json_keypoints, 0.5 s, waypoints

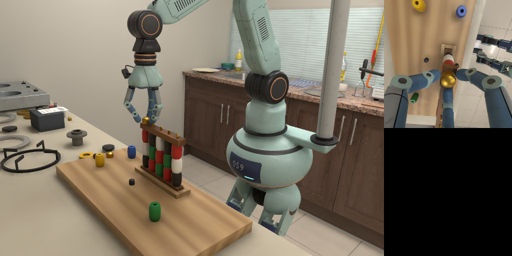R 447 -73 205, -1 0 -100, -92 39 1, 30, tips 0 -23 146, 20 12 147, -20 12 147. Base. Camera 908 625 450, -64 -70 -31, -74 67 4
{"arm": {"points": [448.0, -73.2, 325.2, 470.2, -82.8, 205.0, 424.3, -63.3, 205.3], "thumb": [0.0, -22.5, 146.3], "index": [20.0, 11.9, 147.0], "middle": [-19.9, 11.5, 147.0]}, "base": [0.0, 0.0, 0.000]}

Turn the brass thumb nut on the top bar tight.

{"arm": {"points": [447.2, -73.0, 324.7, 465.1, -80.7, 204.7, 428.6, -65.3, 204.8], "thumb": [0.0, -18.5, 147.3], "index": [15.0, 8.9, 147.0], "middle": [-14.9, 8.5, 147.0]}, "base": [0.0, -0.3, 0.000]}
